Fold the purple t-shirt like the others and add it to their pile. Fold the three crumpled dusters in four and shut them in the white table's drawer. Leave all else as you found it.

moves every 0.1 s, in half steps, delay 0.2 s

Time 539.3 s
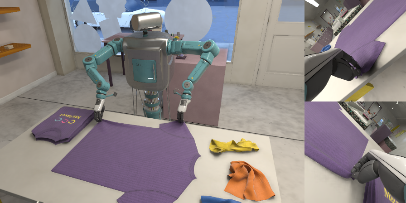C529 R410694556500600498468498405000t510545621i518552623m504558625e379627641 L540693545499600498534502594000t517454622i523442626m503450623e593596601

R513494540 L515492541500506500500e529498533
R513494540 L515494541502506500500
R515496541502500500500 L515494541502504500500
R515496539 L513492540502504500500
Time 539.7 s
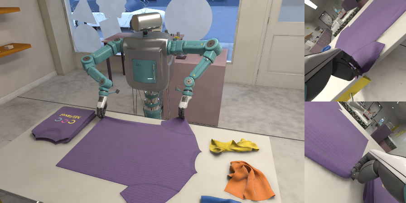C529 R412693565500600499467499405000t510545621i518552623m504558625e375627645 L543692553500600499537501593000t517454622i523442626m503450623e599596608

R515496541502500498500 L513494540502504498500
R513496540 L515494541502506498500
R515498543 L513496542500508500500
R515498543e490496512 L513496542500508500500
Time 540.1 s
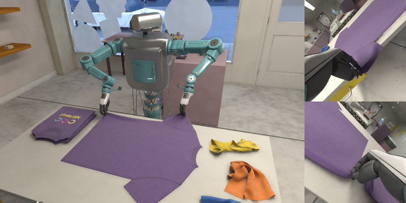C529 R415692573500600499467499405000t510545621i518552623m504558625e372627648 L546690562500600500540500592000t517454622i523442626m503450623e605597615

R515498543 L514496545500508500500
R515498543 L516496545502510500500
R514500545 L516498545502510500500t502474486
R514498545 L516498545502508500500
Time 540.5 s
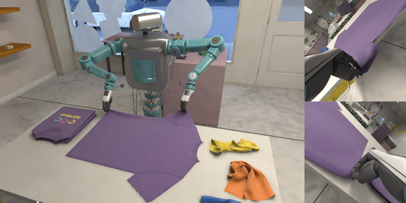C529 R418691581500600499467499405000t510545621i518552623m504558625e370627651 L549689570500600499545501589000t517454622i523442626m503450623e607594620

R514498545 L516496545500508500500
R516498545 L516496545500510498500
R516498545e496500506 L514498545500510498500
R513498540 L513498542502508500500
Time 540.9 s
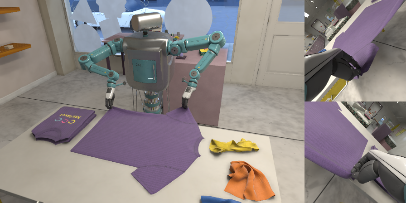C529 R421691591500600499467499405000t510545621i518552623m504558625e368629654 L552689579500600500551500586000t518454622i523442626m503450623e608588625

R507498524 L509498526502506500500
hold
hold
hold
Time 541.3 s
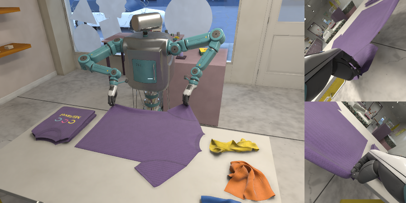C529 R424691599501600499467500405000t510545621i518553623m504558625e367629655 L555688588500600500556500583000t518454622i523442626m503450623e609584630

hold
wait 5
L500500498
Le510512512
Le515520523
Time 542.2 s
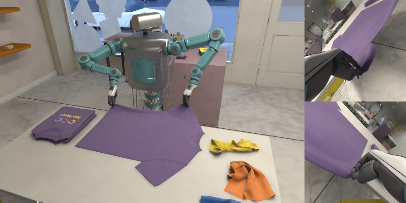C529 R424691598500600500467500405000t509545621i518553623m504559625e367629655 L555688587500600500556500583000t518454622i523442626m503450623e609584630

Le513520522
Le511518518
R500500500 L500500500e511520520
Le509518518
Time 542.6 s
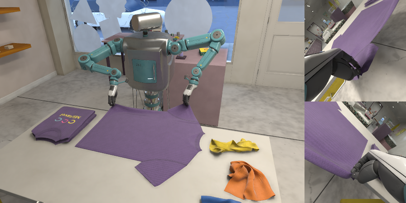C529 R424691599500600500467500405000t509545621i518553623m504559625e367629655 L555688587500600500556500583000t518454622i523442626m503450623e612589635

Le509518518
R498498498 L498494496
R498496496 L493478484500498500500
R496494492 L491466476500496500500
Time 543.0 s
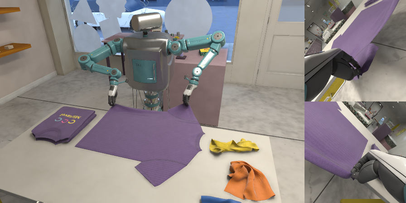C529 R424691599501600500467500405000t509545621i518553623m504559625e367629655 L555688587500600500556500583000t518454622i523442626m503450623e614592638

R496494490 L489462472500494500500e496486496
R496494490 L489464472e498492498
R496494492 L489464472500496500500e498490496
R496494492 L491462472500494500500e494486494
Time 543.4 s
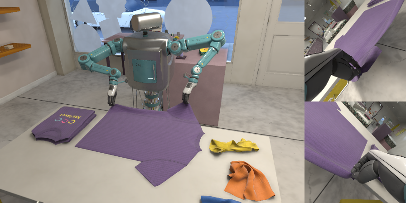C529 R423690597500600500467500405000t509545621i518553623m504559625e367628655 L553681582500600500553500585000t518454622i523442626m503450623e613589637

R494494490 L489462472
R496494490 L489464472498496500500
R496494490 L489464470498494500500
R496494492 L489466470500494500500
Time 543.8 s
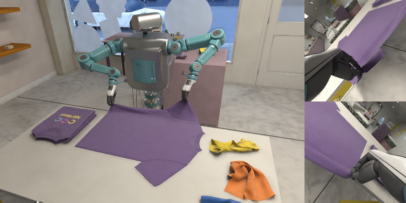C529 R423688595500600500467500405000t509545621i518553623m504559625e367627655 L551673576500600500551500586000t518454622i523442626m503450623e611587635

R494494492 L489472468500496500500
R494494490 L487476466500496502500
R494496488 L487478466500496502500
R496496490 L487478464500496500500
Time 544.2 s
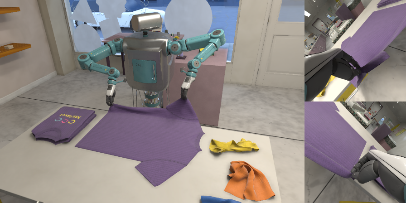C529 R422687593500600500467500405000t509545621i518553623m504559625e367627654 L549667570500600500548500588000t517454622i523442626m503450623e611588633

R496496490 L487478464500496498500
R494496490 L487478464498494500500
R494496488 L485480463498494500500
R494496488 L485484461500496500500
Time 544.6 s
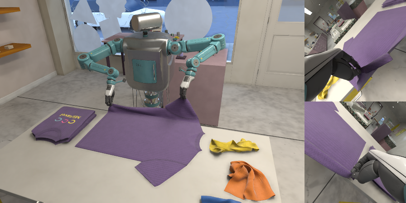C529 R421686591500600500467500405000t509545621i518553623m504559625e367626654 L546662563500600501545499589000t517454622i523442626m503450623e611595628

R494496488 L485486457500496500500
R494498488 L484488453500494500500
R492498486 L482490453
R492498486 L482494453498496500500
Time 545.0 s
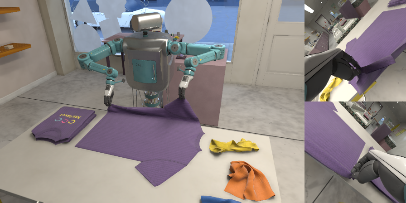C529 R420685588500600500467500405000t509545621i518553623m504559625e367625653 L543659554500600500542500591000t517454622i523442626m503450623e610612622

R492498486e502490494 L482496453498494498500
R494500486 L482500453
R494502488 L482506453500496500500
R494504488 L482512453500494500500
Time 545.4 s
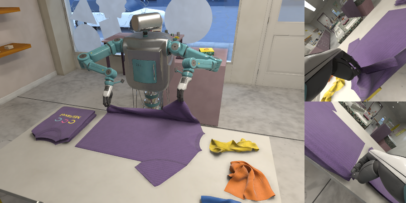C529 R418685585500600500467500405000t509545621i518553623m504559625e368624652 L538657543500600500538500593000t517454622i523442626m503450623e599630610

R494504488 L482514453
R494506488 L482516453498496500500
R494506488 L484518453498494500500
R494506488 L484522455
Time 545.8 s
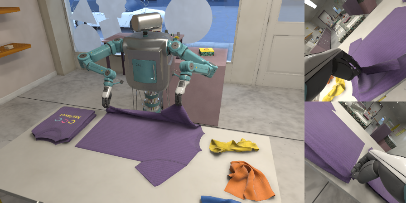C529 R417686583500600500467500406000t509545621i518553623m504559625e368624652 L535659534500600501536499593000t517454622i523442626m503450623e592634605

R494506488 L484528455
R496506490 L485532457
R496508490 L487532460
R496508490 L485534461
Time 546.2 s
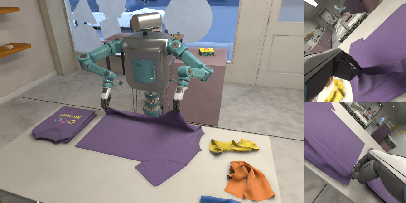C529 R416687580500600500467500405000t509545621i518553623m504559625e369625651 L531665523500600501533499594000t517454622i523442626m503450623e582639598

R496508490 L485536461
R496508490 L487536464
R496508492 L491538468
R496508492 L491538472
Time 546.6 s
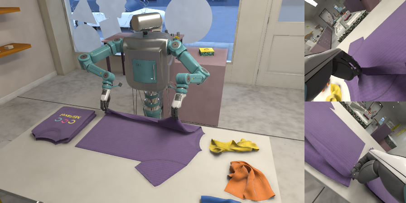C529 R415689578500600500467500406000t509545621i518553623m504559625e370626650 L528672515500600501533499594000t517454622i523442626m503450623e575641595

R498510494 L491540474
R498510494 L491540476
R496510494 L493540478
R498508494 L493536480
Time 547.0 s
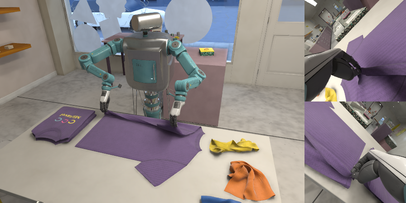C529 R414691576500600500467500405000t509545621i518553623m504559625e370627650 L526681509500600501533499594000t517454622i523442626m503450623e569643593

R498508496 L495530484
R498508496 L496526488
R498508496 L496524490
R498508496 L496524492
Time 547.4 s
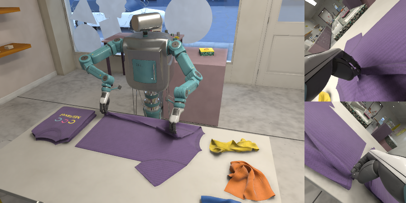C529 R414692575500600500467500405000t509545621i518553623m504559625e371627649 L525687505500600500533500594000t517454622i523442626m503450623e565644592

R500508496 L496524492
R500506496 L498518494
L500508496
hold
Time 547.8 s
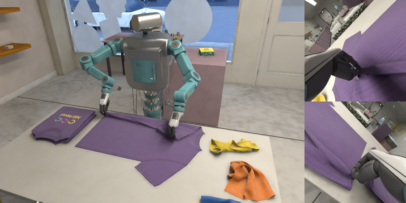C529 R414694574500600500467500405000t509545621i518553623m504559625e371628649 L524693503500600500533500594000t517454622i523442626m503450623e561645591

hold
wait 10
R500502500498500502500t509522489i502486493m501489495 L500502500498500502500t501477488i497523490m501505498
R498504498496500502500t507508497i502494498m501494498 L498506498494500502500t500491496i497514495m501500500
R498506496494500502500t506493502i502505501m500500499 L498506496492500502500t499506501i499503498m501494502
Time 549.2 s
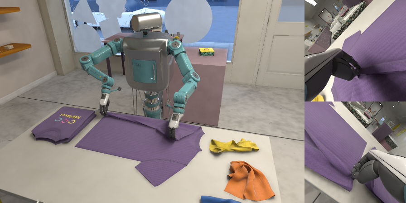C529 R414694574500600499467500405000t509545621i518553623m504559625e372629649 L524694503500600500533500594000t517454622i523442626m503450623e561645591

R498504496494500502500t505489503i499507502m500501500 L496504496494500502500t498510502i502502499m501493502
R498502496494500502500t506485503i500512502m500505500 L496502496494500502500t497514502i501498499m500489502
R498500496494500502500t503490502i500507501m500503500 L496502496494500504500i501498500m500494501
R498500494496500502500t500492500i500506500m500506500 L498500496494500504500t499508501i500494500m500494500
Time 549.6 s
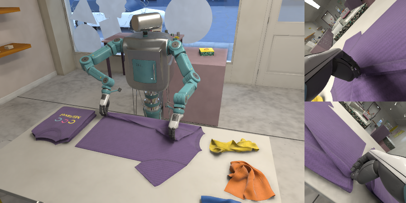C529 R413695573499600496467496406003t514540623i521556624m504559625e372630649 L523695502499600496533504594001t517459623i521442625m504445625e562646592

R498500494496500502500t499498500i500501500m500502500e502496496 L496500494494500502500t500502500i500497500m500499500
R498500494496500502500t499496500i500504500m500505500 L496500494494500502500t500504500i500494500m500495500
R498498494494500502500t499498500i500502500m500503500 L496500496494500502500t500501500i500498500m500498500
R498498494494500502500t500495500i500505500m500505500 L496498496494500502500t500505500i500494500m500494500
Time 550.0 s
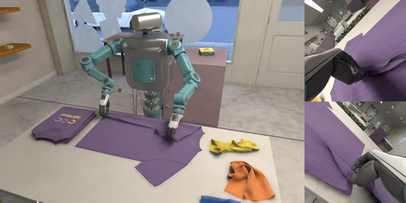C529 R413695571497600492467491406021t515529624i521564625m504564625e372630649 L522695500497600491533510594017t515469624i521438625m504437625e562647593

R498500494496500502500t500498500i500502500m500502500 L496498496494500502500t500502500i500498500m500498500
R498500492496500502500t500495500i500505500m500505500 L494500494492500502500t500506500i500494500m500494500
R498500490496500502500t500498500i500502500m500502500 L494500492492500502500t500502500i500498500m500499500
R495500484t500496500i500504500m500504500 L492498490492500504500t500505500i500496500m500496500
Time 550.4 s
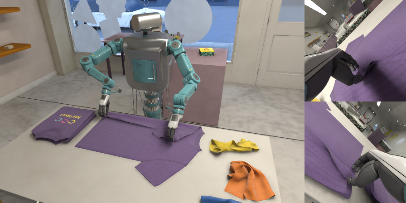C529 R412695570496599489468488406028t515525624i521568625m504569625e372630649 L521695499495599487533514593025t515473624i521433625m504433625e562648594

R493500480498500500500 L492498488492500504500t500502500i500498500m500498500
R491498476498500500500t500497500 L490498486492500504500t501504500i500497500m500497500
R493498472498500500500i500502500m500502500 L488498486492500504500t501502500
R493500470498500502500 L490498486492500502500t500503500i500498500m500498500
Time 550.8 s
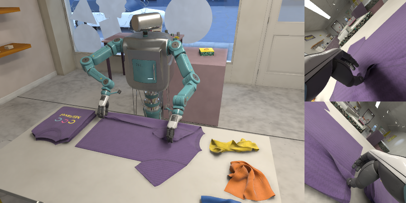C529 R411695566496599486468486406036t515521624i521573625m504573625e373631648 L520694497493598480532521592034t515477624i521429625m504429625e561649594

R491500472498500502500t500499500 L491498484490500502500t500502500i500498500m500498500
R491498472t500499500i500501500 L489498484490500504500m500498500
R491498472496500500500t500498500i500501500m500501500 L488498486492500504500t500502500i500498500m500498500
R491496474e508492488 L490496486492500504500
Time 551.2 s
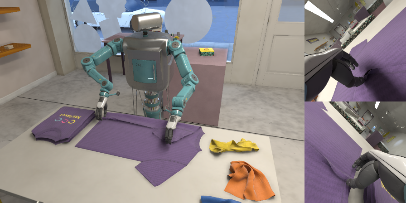C529 R409695560495599485468484407039t515520624i521574625m504574625e376631645 L517694493491596474532528591039t515480624i521426625m504426625e558650593

R493492476 L490492488490500502500
R495480478502500500500 L492484492
R495474484506500498500 L496476496
R496464486506500498500 L498468498
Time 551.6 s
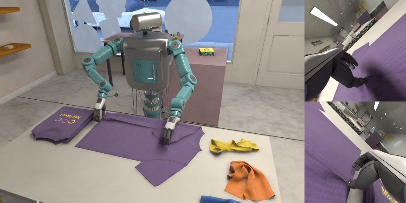C529 R407693554495599484468483407042t515518624i521575625m504575625e378629643 L515692490489594468531534589042t515481624i521425625m504425626e556649593

R498462488506500498500 L498464500
R498460486508500498500 L496464502
R498464488508500496500 L496466502500500502500
R498476492 L498478500
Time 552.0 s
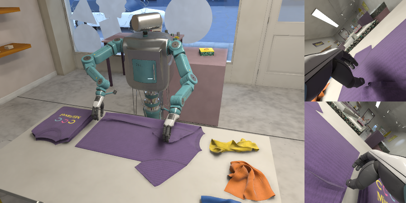C529 R407686552496599489468488406042t515518624i521575625m504575625e378624640 L514685490489594468531534589042t515482624i521425625m504425626e558648592

hold
hold
R500500500
B501500500
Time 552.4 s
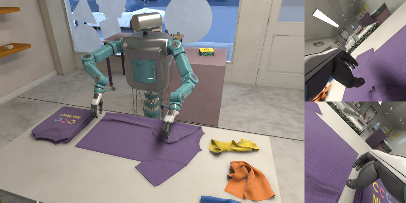C529 R407682550498600492468491406042t515518624i521575625m504575625e379622640 L514682490488594468531534589042t515482624i521425625m504425626e558647592

B507500500
B518500500
B530500501
B541500501
B550500501
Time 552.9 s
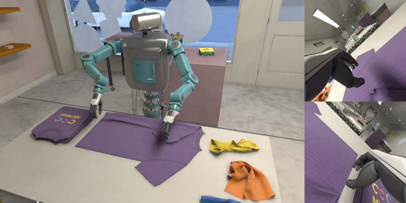C529 R406681547497600491468491406042t515518624i521575625m504575625e377622636 L513681487488594467531535589042t515482624i521425625m504425626e557647589

B556501502
B560501502
B562500502
B561500501
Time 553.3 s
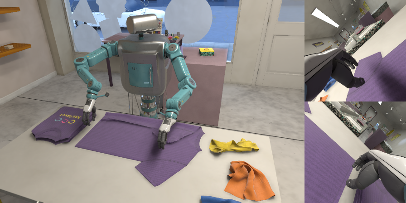C529 R398682523498600491468491406042t515518624i521575625m504575625e368622609 L506682463489594468530534589042t515482624i521425625m504425626e548647562

B558500501
B552500501
B544500501
B534500501
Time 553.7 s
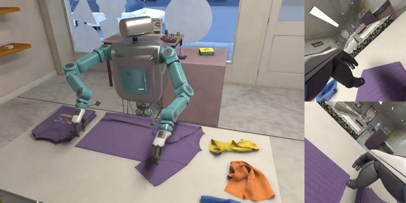C529 R391682500498600492468491406042t515518624i521575625m504575625e362622589 L498682441489594468530534589042t515482624i521425625m504425626e542647543

B522500501
B510500501
hold
hold
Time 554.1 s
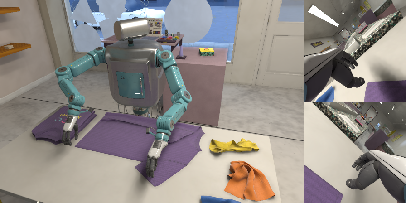C529 R386682484498600492469491405042t515518624i521575625m504575625e357622573 L494682425489594468530534589042t515482624i521425625m504425626e537647528

hold
hold
hold
hold
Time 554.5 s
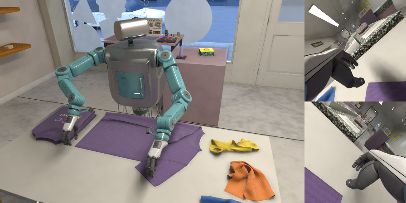C529 R386682484498600491469491405042t515518624i521575625m504575625e357622573 L494682425489594468530534589042t515482624i521425625m504425626e537647528

R501510518502500500500 L504512506508500496500
R503522534504502498500 L508526510518500495500
R503528540504502498500 L510530512520502493500
R503528540504500498500 L510528512520502493500
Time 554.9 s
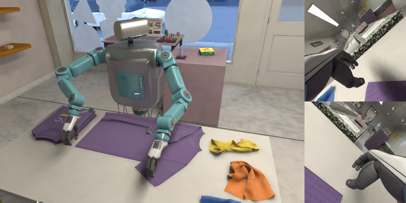C529 R386683487498600492469492405042t515518624i521575625m504575625e355623575 L495684426490595471530530590042t515482624i521425625m504425626e536646527

R503526538506500498500 L510528510520500493500
R503526536506502498500 L508528510520500493500
R503524530 L506524508516500495500
R503522522502500500500 L506520506510500496500
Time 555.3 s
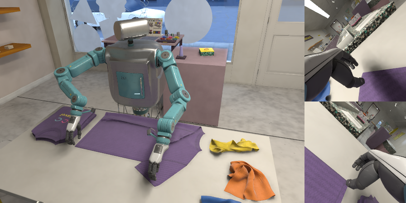C529 R387688494499600495468495405042t515518624i521575625m504575625e353626578 L497689429495599484532516593042t515482624i521425625m504425626e534645526

R503520518 L504516504508500498500
R503520516502500500500 L502516502508500498500
R504518514e498502502 L502516502506500498500
R504518512 L502514502506500498500
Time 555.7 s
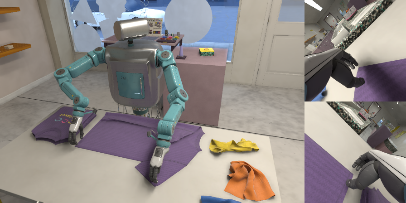C529 R388694500499600497467497406042t515518624i521575625m504575625e351629581 L498694431498600494532506594042t515482624i521425625m504425626e530642524

R502514508 L502512502
R502512504 L500510500
R500512502 L502512500
R500510500 L500510500
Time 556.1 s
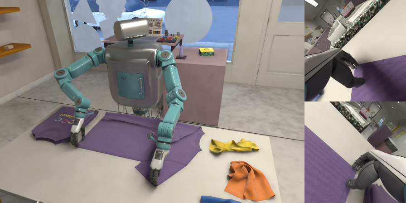C529 R388697502499600498467497406042t515518624i521575625m504575625e351629581 L498697431499600498533502595042t515482624i521425625m504425626e529642523

R500506500 L500506500
hold
hold
R502504502t501504500i500498500m500499500 L502504502t500496500i500502500m500502500
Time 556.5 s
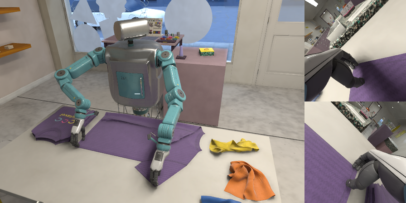C529 R388698502499600498467497406042t515518624i521575625m504575625e351630581 L498698431499600498533502595042t515481624i521425625m504425626e528642523

Rt501514498i499491499m500496499 L502504504t501488498i500507499m500504499
R502504504t503525494i499484497m500492498 L502504504t502476494i499515497m500508498
R500504504t504533489i499478494m500488497 L502504504t503466488i499522494m500512496
R500502504t503527490i500482494m501488497 L502502504t503472489i499519494m500512496
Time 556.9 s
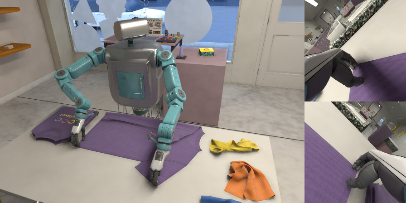C529 R389699503499600498467498406024t516530623i521567624m504571624e351630581 L499699432499600498533502595026t516471623i521432624m504429625e529643523

R502500504t501514495m501491499 L502500504t502483494i500513496m500510498
R502500504t500508498i500492498m500495500 L502500504t501491498i500509498m500505500
R502500504t500504499i500493499 L502500504t501494498i500508498
R502500504t499501501i499494500m500499501 L502500504t500496499i499507498m500501501
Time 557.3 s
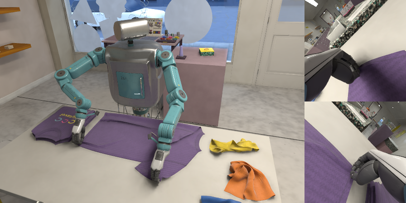C529 R389699504499600498467498406000t518545619i521559623m505560622e351630582 L499699433499600498533503595000t517454618i521441622m504441621e530644524

R500500504t499499501i500495499 L502500504t500500501i499505499m500501501
R500502504t499498501i500497499m500500501 L502500504t499502502i500504500m500500502
R502502506t499499501i500497499 L502500504t500500501i500505499m500501501
Rm500499501 L500502504t500496499i500506498m500502500
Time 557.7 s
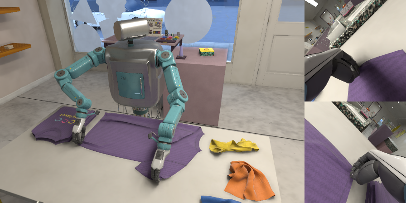C529 R389699505499600498467497406001t517543621i521558624m505559623e351630582 L499699434499600498532503595000t516456620i521441624m504442623e532645525

R502502504t500505499i499494499m500497500 L500502504t501493498i500507498m500503499
R502502504t501515494i499488496m500494498 L502502506t501487495i499511496m500505498
R502502506t502522490i499483493m500492497 Lt502483492i499514494m500506497
R502502506t503524488i499482492m500492497 L502502504t503478489i499518492m501507497
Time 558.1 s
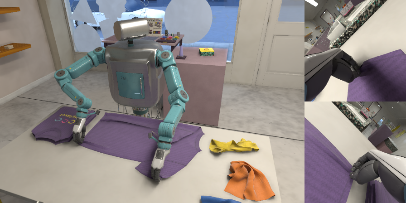C529 R389699505499600497467497406000t516542621i520556624m504557624e350631583 L500699435499600498533503595000t516456621i521443624m504444623e533645526

R500502504t503524488i499481492m500493497 L502502504t503478488i499519492
R500502504t504525487i501480491m500493497 L502502504t503478488
R500502504m501493497 L502502504t503477488i500520492m500507498
Ri504479491
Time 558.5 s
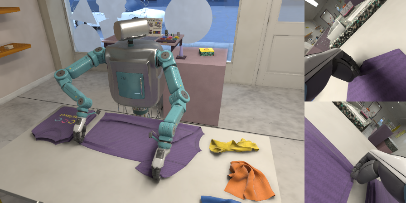C529 R390699506499600497467497406000t514543622i516557624m504554623e350631583 L500699435499600498533503595000t515455621i518442624m505446622e534646526

Rm501492497 Li503520491m500507497
Rt505526487 Lt502477488i499521491m500505498
Ri503479490
Ri503478490 Li502522490
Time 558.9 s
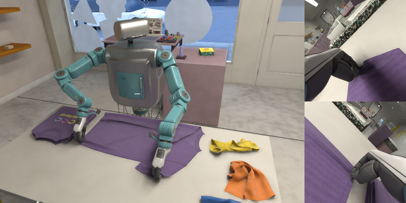C529 R390699507499600497467497406000t514543622i516556624m504554624e350631583 L500699436499600498532503595000t516453621i518443624m504450622e535646527

Rm501491496 Lt502477488i500523490m500503499
Rt504526486 Lt502477488
hold
R502502500 L500502500t501477487i496524489m500502499
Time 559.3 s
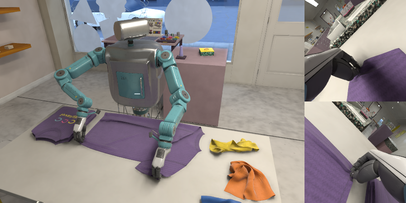C529 R390699507499600498467497406000t516544622i521556625m505553624e350631583 L500699436499600498532503595000t518452621i523443625m504454621e535646527

R502498500502500500500t503527486 L500490502
R502492502 L500478504502500498500
R502486502502500498500i498478490 L500470504t501476487m501502500
R500484502502500498500 L502468504
R500484500m500491495 L504468506502500500500
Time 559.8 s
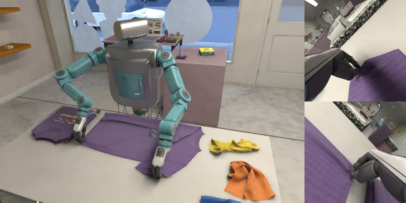C529 R390698507499600498467498406000t516544622i521556625m505553624e350630583 L500697436499600498533502595000t519452621i523443626m504455620e536646527

R502486502502500500500t503527485 L504466508504500500500
R502486504i497478489 L504462514i496525488
R502486506 L505460518
R502486508 L507460522
